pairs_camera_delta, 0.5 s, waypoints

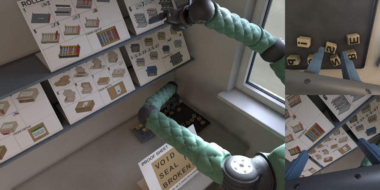R 84 -294 1059, -59 0 81, 81 3 59, 110. L 216 102 1925, 5 75 66, -91 31 -28, 36. Base. Camera 1442, -5 -74 -67

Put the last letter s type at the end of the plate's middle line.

R: position x=-1 y=+1 z=-1 | L: position x=+2 y=+0 z=+7 rotation rx=+0.6 ry=+1.6 rz=+1.6 | base forward=+0 left=+0 turn_left=+0.0
